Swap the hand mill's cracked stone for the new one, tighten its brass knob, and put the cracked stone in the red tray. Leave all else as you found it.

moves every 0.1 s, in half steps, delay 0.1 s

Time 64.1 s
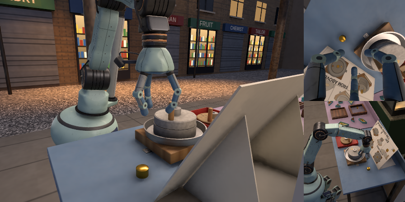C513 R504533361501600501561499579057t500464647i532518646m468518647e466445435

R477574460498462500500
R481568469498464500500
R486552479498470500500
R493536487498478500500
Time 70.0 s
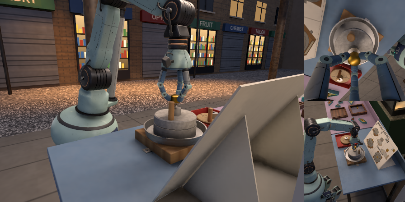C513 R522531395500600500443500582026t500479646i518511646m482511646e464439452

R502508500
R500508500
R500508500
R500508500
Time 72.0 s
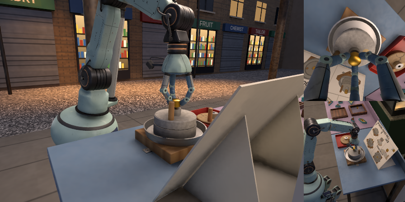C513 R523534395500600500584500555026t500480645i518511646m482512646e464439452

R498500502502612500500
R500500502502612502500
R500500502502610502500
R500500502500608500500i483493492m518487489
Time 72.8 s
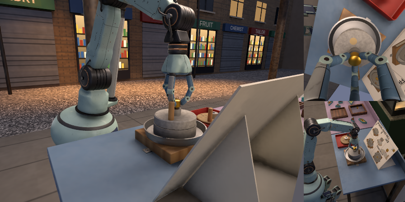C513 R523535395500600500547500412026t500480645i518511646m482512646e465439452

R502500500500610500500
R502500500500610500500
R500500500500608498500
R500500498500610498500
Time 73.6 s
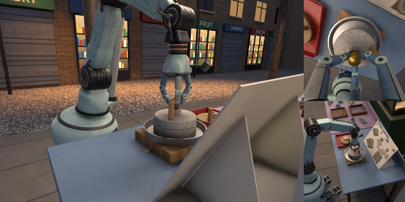C513 R523535395500600500409500460026t500480646i518511646m482512646e465439451

R498500498500610500500
R498500498500610500500
R498500498502602500500
R498500498502566500500
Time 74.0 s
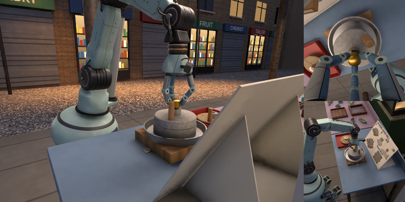C513 R523535395500600500408500539026t500480646i518511646m482512646e465439451

hold
hold
hold
R498498500500500502500t500507497i492497497m510494496
R498496502500494502500t500499500i499500500m501500500
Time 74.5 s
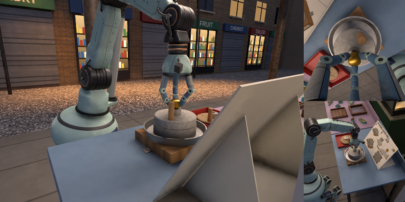C513 R523535395501600500417500556026t500480646i517511646m482512646e465439451

R498490502500466500500t500498500i502501500m498501500
R498486502500434500500t500497500i503502500m497502500
R500488502498406500500
R500496500500388500500
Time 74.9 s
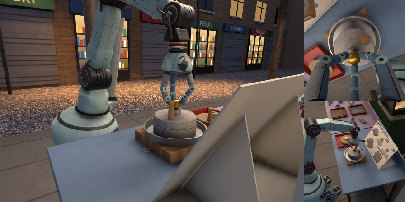C513 R523533395500600500406500535031t500476646i519512647m480512647e464439452

R500500500500384500500
R500500500500384498500i501500500
R500500500500382498500
R500500500500380500500
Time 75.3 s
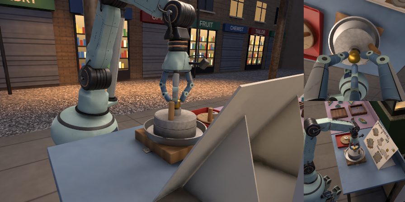C513 R523532395500600500412500453034t500476646i521513647m478514647e464439452

R500500500500380500500t500499501i501500500
R500500500500382500500m499499500
R500500500500382500500
R500500500500382500500t500499500
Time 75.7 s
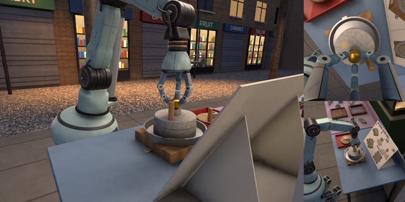C513 R523532395500600500482500402035t500475647i522513647m478514647e464439452

R500500500500382500500
R500500500500382500500
R500500500500382500500
R500500500500382500500
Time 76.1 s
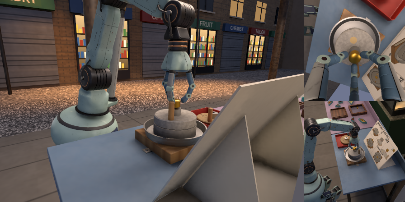C513 R523532395500600500565500424036t500474647i522513647m477513647e464439452

R500500500500382500500
R500500500500384498500
R500500500500382498500
R500500500498382500500
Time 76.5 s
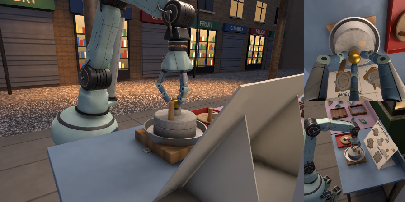C513 R523532395500600500600500502036t500474647i522513647m477513647e464439452

R500500500498382500500
R500500500500382500500
R500500500500382500500
R500500500500384500500
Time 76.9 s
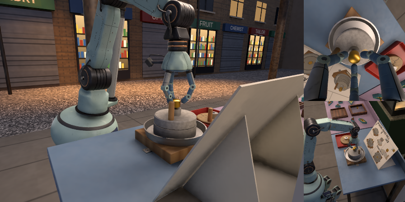C513 R523532395500600500561500579036t500474647i522513647m477513647e464439452

R500500500498382500500
R500500500498386500500
R500506500500398500500
R500512500500418500500
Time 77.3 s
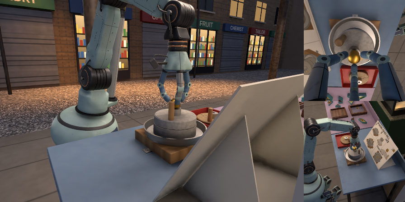C513 R523532395500600500479500598036t500474647i522513647m477513647e464439452

R500510500500452500500
R500504500500484500500
hold
hold
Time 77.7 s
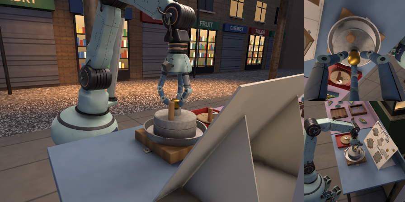C513 R523534395500600500443500582036t500474647i522513647m477513647e465439451

hold
Rt500505500i495497500m505498500
hold
Rt500505500m505497500
R500500500500508500500t500500499i495497500m501500500
R500502500500544500500t500505498i493496497m507496497
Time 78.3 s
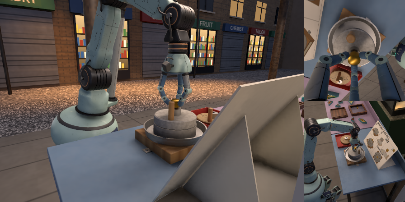C513 R523534395500600500443500582029t500477647i519511647m480512647e465439451

R500502500500580500500t500511496i486492493m514492493
R500500500500598500500t500516494i481490489m519488489
R500500500500604500500m518487490
R500500500500604500500t500514494i482491490
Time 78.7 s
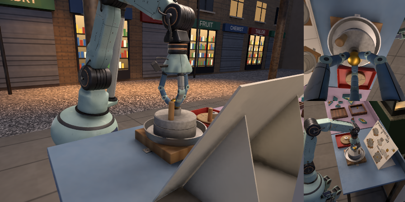C513 R523534395500600500490500600026t500479646i518509647m482512647e465439452

R502498500500604500500
R502498500500604500500
R500498500502604500500
R500498500502604500500
